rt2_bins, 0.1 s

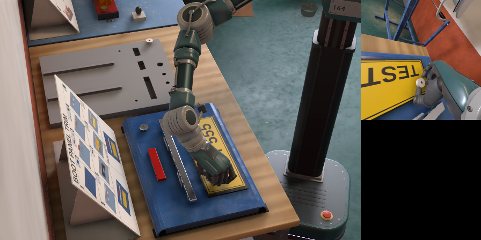R 570 -278 50, 3 0 -100, 20 98 1, 19, tips 17 23 107, 17 71 108, 6 44 74, -10 41 66, -21 39 60. Base. Camera 1623 -111 1271, -71 -18 -68, -26 97 1

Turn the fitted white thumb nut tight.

0 128 128 128 128 128 128 222 128 130 128 128 126 128 128 128 128 128 128 128 128 128 128 128 128 128
